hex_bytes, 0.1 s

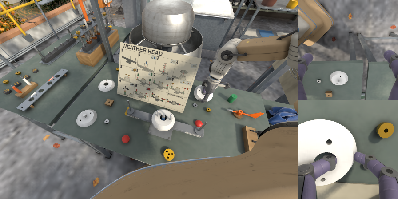R 316 569 425, 0 100 0, -30 0 -96, 14, tips 0 -16 144, 0 15 145. L -495 348 59, 0 100 0, -96 0 29, 119, tips 0 68 146, 0 -68 147. Base. Camera 601, 0 81 59, 100 0 0

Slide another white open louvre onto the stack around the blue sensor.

7EB81D6BE83B7EB801FF48008008008008008008008008008008008000FE800800800800800800800800800
